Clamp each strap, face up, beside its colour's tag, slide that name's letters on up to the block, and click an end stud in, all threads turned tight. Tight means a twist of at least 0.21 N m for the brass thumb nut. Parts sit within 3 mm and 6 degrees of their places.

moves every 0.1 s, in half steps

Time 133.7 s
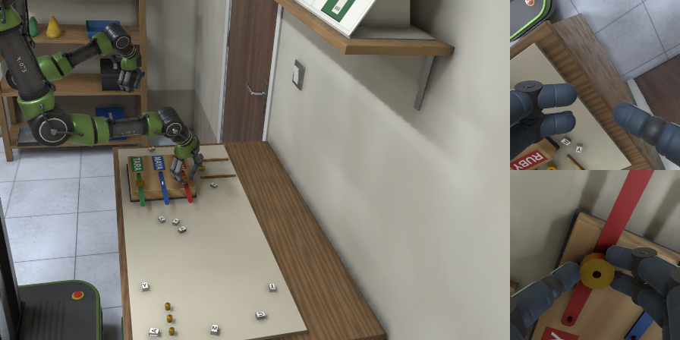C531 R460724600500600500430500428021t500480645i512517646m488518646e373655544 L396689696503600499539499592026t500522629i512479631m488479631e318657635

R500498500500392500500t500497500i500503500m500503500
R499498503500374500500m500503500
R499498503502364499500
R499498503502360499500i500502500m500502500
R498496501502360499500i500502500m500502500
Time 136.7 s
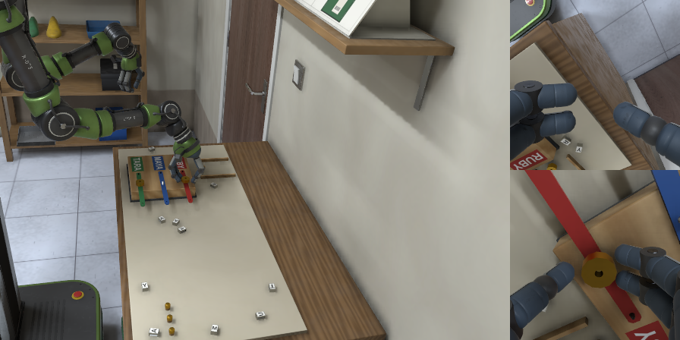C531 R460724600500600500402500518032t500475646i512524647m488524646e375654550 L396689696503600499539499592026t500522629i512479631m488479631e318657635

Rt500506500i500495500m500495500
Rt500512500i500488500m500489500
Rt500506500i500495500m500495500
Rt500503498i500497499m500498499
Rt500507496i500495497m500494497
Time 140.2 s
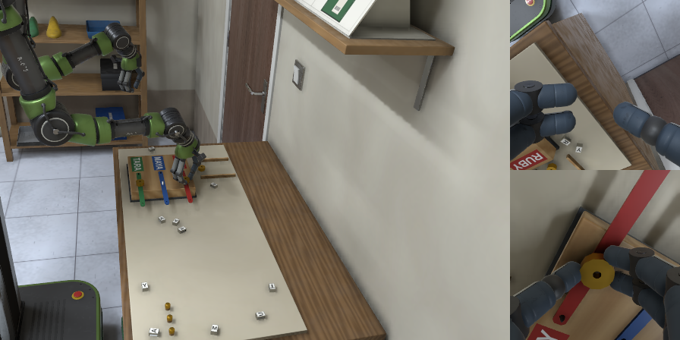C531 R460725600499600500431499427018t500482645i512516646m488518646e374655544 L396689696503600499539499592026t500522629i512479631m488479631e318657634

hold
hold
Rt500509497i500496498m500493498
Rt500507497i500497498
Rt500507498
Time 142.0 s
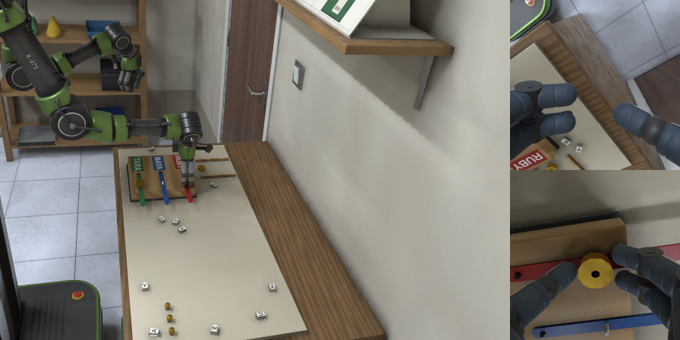C531 R459724600501600500530499405030t500476645i512522646m488523646e387651548 L396689696503600499539499592026t500522629i512479631m488479631e318657635

R497496499501368502500t500499500
R496496500500366500500
R496496500500368500500i500501500m500501500
R494498501498368501500
R495498498498368501500
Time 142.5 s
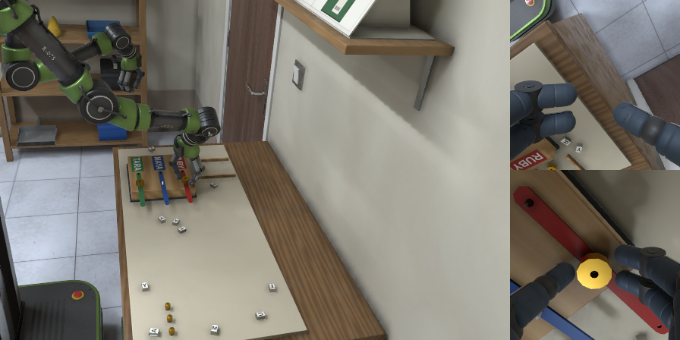C531 R459724600501600500596499471032t500475645i512524646m488524646e402641557 L396689696503600500539499592026t500522629i512479631m488479631e318657634

R495498498498368501500
R495496498498368501500
R495496498498368501500
R495496496498366501500
R495498496498366501500
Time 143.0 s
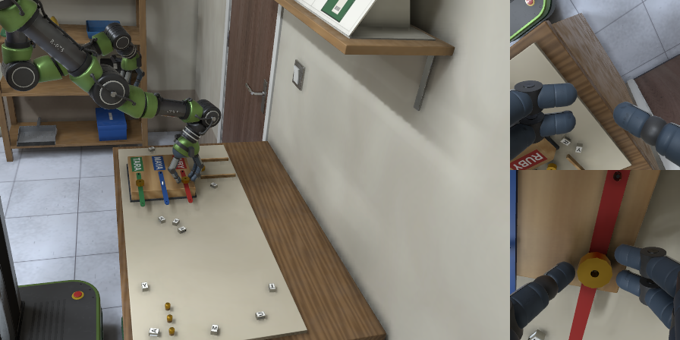C531 R459724600501600500578499563032t500475645i512524646m488524646e405635567 L396690696503600499539499592026t500522629i512479631m488479631e318657634

R497498495498368501500
R497498495500368500500
R500498496499368498500
R497498495499366498500
R498498497499368498500
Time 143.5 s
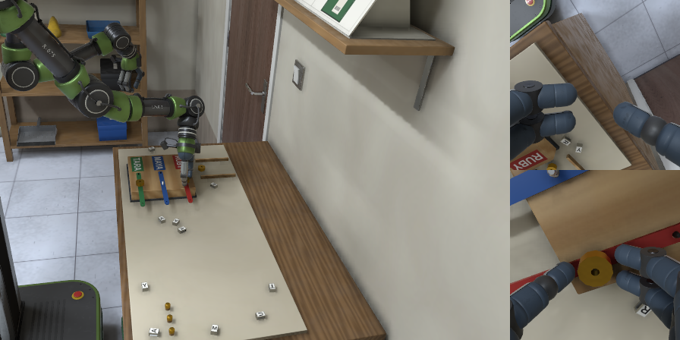C531 R459724600500600501492499600032t500475645i512524646m488524646e393643564 L396689696503600499539499592026t500522629i512479631m488479631e318657634

R499498494499368498500
R500498496499368498500
R500498496499368498500
R501498497499368498500
R501500497499370498500
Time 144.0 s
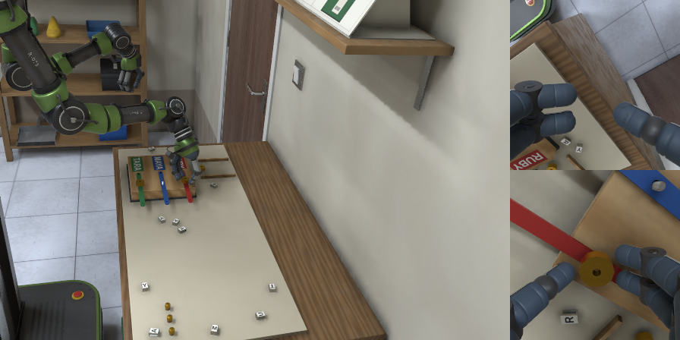C531 R459724600499600500413499549032t500475645i512524646m488524646e379652553 L396689696503600499539499592026t500522629i512479631m488479631e318657635

R501498497501402497500
R501498497501444497500
hold
hold
hold
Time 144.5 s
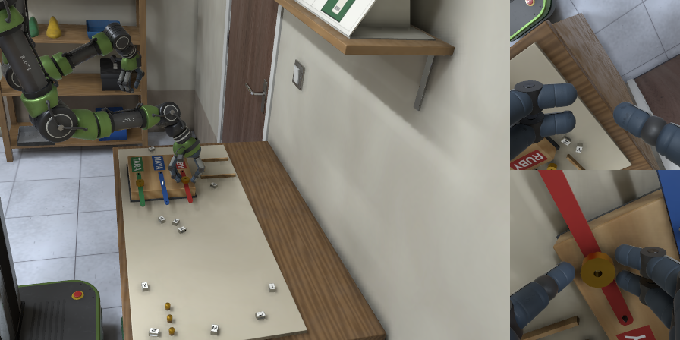C531 R460724599500600500400500507032t500475645i512524646m488524646e374654548 L396689696503600499539499592026t500522629i512479631m488479631e318657635

hold
hold
hold
R497500499
hold
hold
R499500498
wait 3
Rt500507500i500494500m500494500
Rt500512500i500488500m500488500
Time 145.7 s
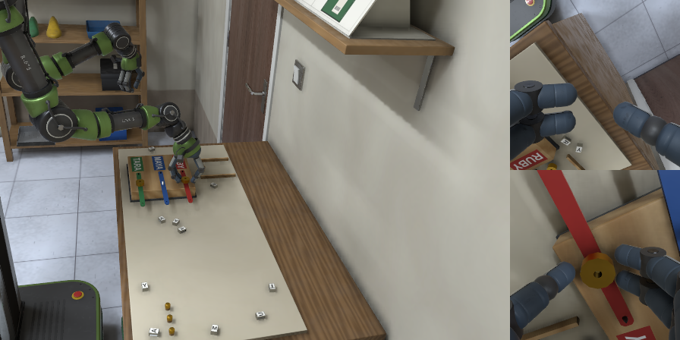C531 R459724599500600500400500508030t500476646i512523646m488523646e374654548 L396689696503600499539499592026t500522629i512479631m488479631e318657635

Rt500508500i500492500m500492500
Rt500505498i500497499m500496499
Rt500514493i500492496m500488495
Rt500523487i500484492m500481491
R497498499500518500500t500524487i500483492m500480491
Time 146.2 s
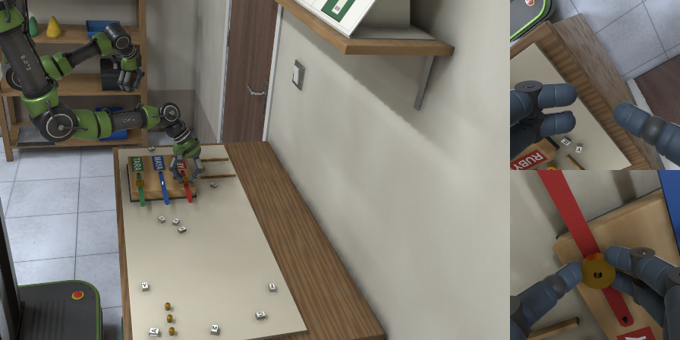C531 R460725599500600500400500508017t500483644i512516646m488519646e374654548 L396689696503600499539499592026t500522629i512479631m488479631e318657635

R496498497500558500500t500521490i500485494m500481492
R495496498500598500500t500517493i500489496m500483494
R495496498500626500500
R496496500499636498500t500520491i500487495m500482493
R496496500499638498500t500522489i500485494m500480492
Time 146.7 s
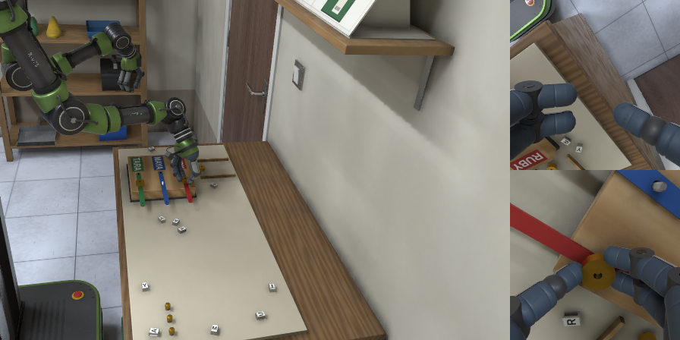C531 R459725599500600501426499567017t500483644i512515645m488519646e381651556 L396689696503600500539499592026t500522629i512479631m488479631e318657634

R496496500497638499500t500525488i500483493m500478491
R497496502498638501500
R498496501499638503500
R498496501501638502500
R499496503501638502500
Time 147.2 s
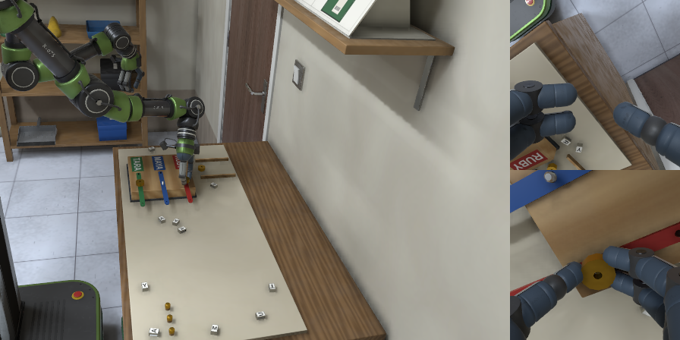C531 R458725600501600501517499599016t500483644i512515645m488519646e396641566 L396689696503600500539499592026t500522629i512479631m488479631e318657634

R499496503498638501500
R501496502499638503500
R501496502501638502500
R503496501503640501500
R502496499503640501500
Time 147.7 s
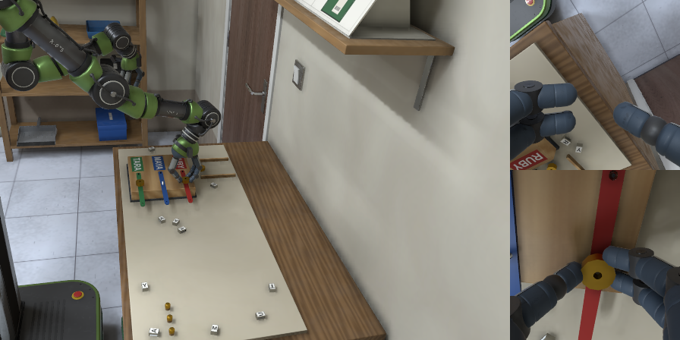C531 R458725600501600500592499539016t500483644i512515645m488518646e406635565 L396690696503600499539499592026t500522629i512479631m488479631e318657634

R502496499503640501500
R503496498503638501500
R503496498503638501500
R503496496503640501500
R503496496503640501500
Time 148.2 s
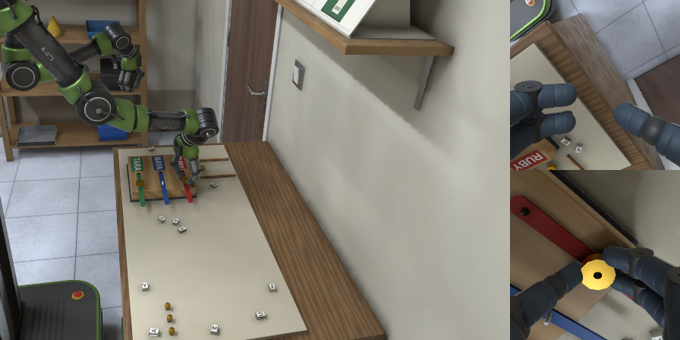C531 R459725601501600499582499443016t500483644i512514645m488518646e399644554 L396690696503600499539499592026t500522629i512479631m488479631e318657634

R503496496502640499500
R503496496503622498500
R500496496503582498500i500485494m500477490
hold
hold
